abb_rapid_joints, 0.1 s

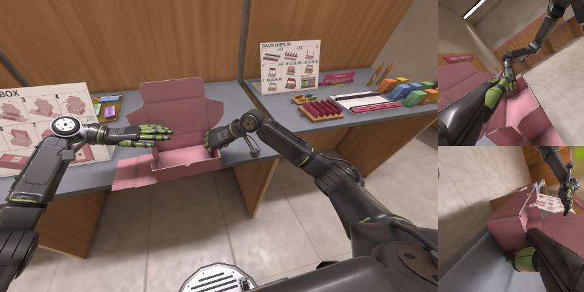R joints 49 35 -46 94 71 -65 -67, 558 -117 872, 52 0 -86, -9 99 -5, 3, tips 21 50 122, 20 68 125, 4 68 124, -13 67 122, -27 68 109. L joints 51 34 -32 76 109 -84 -60, 511 130 949, -6 -46 -88, -5 89 -46, 29, tips 56 -104 74, 27 -141 100, 4 -154 102, -17 -145 98, -40 -123 85. Torso joints 385. Base. Camera 101 -18 1356, 68 -16 -71, -23 -97 0
T_ROB_R: MoveAbsJ [49.2,35.4,-46.0,93.8,71.5,-64.6,-66.8], vmax, fine, tool0;
T_ROB_R: g_MoveTo 3.2;
T_ROB_R: Set_thumb [20.7,49.8,122.0];
T_ROB_R: Set_index [20.4,68.3,124.5];
T_ROB_R: Set_middle [4.2,67.7,124.5];
T_ROB_R: Set_ring [-12.6,66.8,121.6];
T_ROB_R: Set_little [-27.5,67.8,108.8];
T_ROB_L: MoveAbsJ [50.8,33.6,-31.5,76.5,108.6,-84.0,-59.6], vmax, fine, tool0;
T_ROB_L: g_MoveTo 28.6;
T_ROB_L: Set_thumb [55.9,-103.9,74.3];
T_ROB_L: Set_index [26.7,-141.4,99.7];
T_ROB_L: Set_middle [3.9,-153.6,101.7];
T_ROB_L: Set_ring [-17.3,-144.6,98.0];
T_ROB_L: Set_little [-39.8,-122.6,85.3];
Set_torso [385.3];
Set_base [0.0,0.0,0.0];

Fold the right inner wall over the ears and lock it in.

T_ROB_R: MoveAbsJ [50.0,35.0,-47.7,94.6,67.8,-65.8,-64.8], vmax, fine, tool0;
T_ROB_R: g_MoveTo 0.4;
T_ROB_R: Set_thumb [19.9,75.0,106.7];
T_ROB_R: Set_index [20.3,54.5,120.5];
T_ROB_R: Set_middle [4.4,59.2,121.6];
T_ROB_R: Set_ring [-12.2,63.1,120.3];
T_ROB_R: Set_little [-27.4,67.2,108.8];
T_ROB_L: MoveAbsJ [50.6,38.4,-28.9,82.9,108.7,-83.5,-56.2], vmax, fine, tool0;
T_ROB_L: g_MoveTo 28.5;
T_ROB_L: Set_thumb [55.0,-104.0,74.2];
T_ROB_L: Set_index [26.3,-143.8,96.0];
T_ROB_L: Set_middle [3.9,-153.7,101.6];
T_ROB_L: Set_ring [-17.2,-144.7,97.8];
T_ROB_L: Set_little [-39.8,-122.6,85.2];
Set_base [-0.1,0.0,0.0];
